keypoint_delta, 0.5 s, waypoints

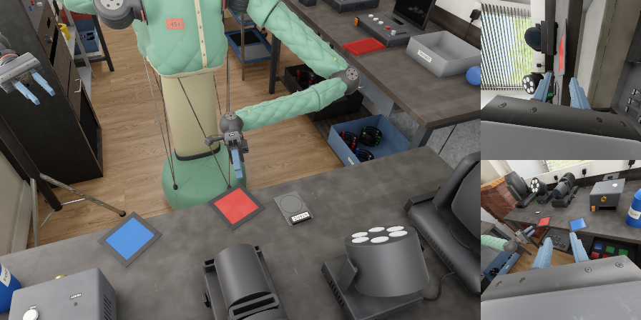R -536 501 735, 74 38 -56, -63 10 -77, 34. L -18 773 698, 13 11 -99, 13 98 12, 36. Camera 788, -1 72 70, 100 2 0

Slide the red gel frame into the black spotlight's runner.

R500499500 L506525499489475491503473505
